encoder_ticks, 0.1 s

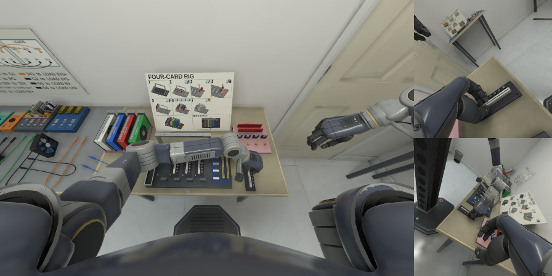R joints 89 76 -75 85 112 -104 -86, 349 -410 207, 0 0 -100, 5 100 0, 23, tips 15 28 124, 24 65 125, 6 66 125, -10 40 66, -21 39 60. L joints -3 49 -82 80 56 -53 -14, 321 -198 22, 0 0 -100, 3 100 0, 3, tips 15 -37 124, 23 -55 125, 6 -55 125, -10 -40 63, -21 -39 56. Torso joints 618. Base. Head 0 57. Camera 103 -3 646, 54 0 -84, 0 -100 0
3060,2912,1198,3010,3326,866,1071,23,15,28,124,24,65,125,6,66,125,-10,40,66,-21,39,60,2009,2601,1118,2961,2687,1443,1892,3,15,-37,124,23,-55,125,6,-55,125,-10,-40,63,-21,-39,56,618,0,0,2048,2047,2699

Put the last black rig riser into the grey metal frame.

3060,2912,1198,3011,3326,866,1072,23,15,27,124,24,65,125,6,66,125,-10,41,66,-21,39,60,2037,2611,1123,3003,2693,1411,1899,0,17,-54,117,22,-48,122,6,-49,122,-10,-40,60,-20,-39,55,618,0,0,2048,2046,2699
